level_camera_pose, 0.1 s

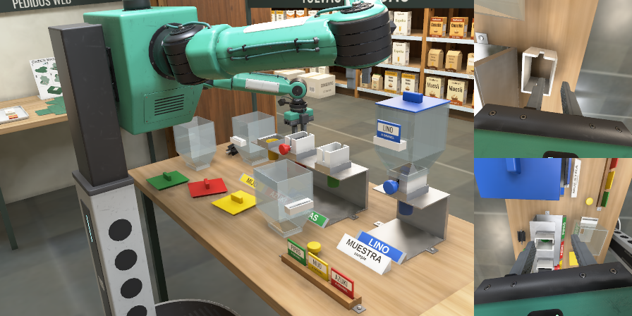R 302 271 1196, 0 100 0, -72 0 -70, 60. L 203 607 1722, 0 100 -1, 87 0 49, 28. Base. Camera 710, -3 36 93, 100 8 0
R575568549500600500428500430060 L551652680500600499587500549028 B500500500

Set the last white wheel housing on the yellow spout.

R576568549500600500428500430060 L551652680500600500587500549028
